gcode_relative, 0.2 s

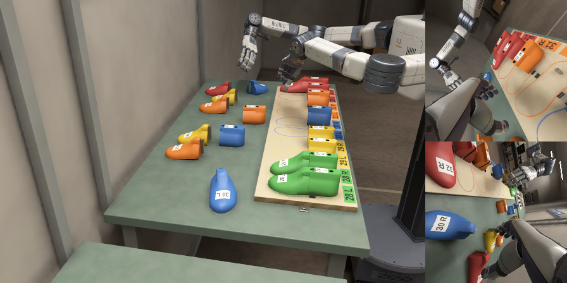R 644 -416 113, 51 7 -86, -14 99 0, 86, tips 15 -4 124, 21 97 126, 4 97 126, -12 97 122, -27 96 107. L 537 -103 114, 33 -14 -94, 39 92 0, 64, tips 16 -7 124, 21 -86 126, 4 -86 125, -13 -86 121, -27 -88 109. Base. Camera 1012 1251 585, -12 -88 -45, -99 14 -2

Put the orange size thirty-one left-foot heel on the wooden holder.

T1 G91 G1 X35.3 Y0.8 Z-1.5 A-0.3 B4.0 C-14.7 S85.7
T2 G91 G1 X44.7 Y11.3 Z-0.6 A0.3 B0.2 C0.6 S64.5
T2 M100 (thumb) -1.1 -0.5 -0.7
